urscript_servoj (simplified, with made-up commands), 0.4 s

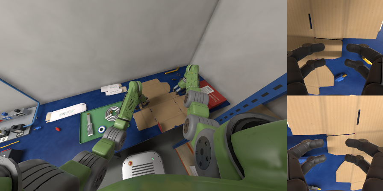R joints 27 41 25 24 147 117 12, 591 -423 39, -5 15 -99, -22 96 15, 40, tips 18 -28 131, 18 27 130, -18 27 130, -18 -28 130. L joints -28 15 25 69 139 130 85, 511 -63 39, 2 -14 -99, -21 97 -14, 40, tips 18 28 131, 18 -28 131, -18 -28 131, -18 28 131. Torso joints 689. Base. Head -10 54. Camera 107 -14 746, 58 -10 -81, -17 -99 0
right: servoj([0.4655, 0.7072, 0.4356, 0.4136, 2.5692, 2.0403, 0.2044])
right: rq_move(175)
right: set_thumb([0.018, -0.028, 0.131])
right: set_index([0.018, 0.027, 0.130])
right: set_middle([-0.018, 0.027, 0.130])
right: set_ring([-0.018, -0.028, 0.130])
left: servoj([-0.4874, 0.2564, 0.4352, 1.2053, 2.4334, 2.2731, 1.4837])
left: rq_move(175)
left: set_thumb([0.018, 0.028, 0.131])
left: set_index([0.018, -0.028, 0.131])
left: set_middle([-0.018, -0.028, 0.131])
left: set_ring([-0.018, 0.028, 0.131])
set_torso([0.689])
set_base([0.000, 0.000, 0.0000])
set_head([-0.1658, 0.9396])

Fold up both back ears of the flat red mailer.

right: servoj([0.4546, 0.7641, 0.3668, 0.4033, 2.6028, 1.9837, 0.2437])
right: set_thumb([0.018, -0.028, 0.130])
right: set_index([0.018, 0.028, 0.130])
right: set_middle([-0.018, 0.028, 0.130])
left: servoj([-0.4780, 0.2816, 0.4162, 1.1858, 2.4493, 2.2415, 1.4921])
left: set_ring([-0.018, 0.029, 0.132])
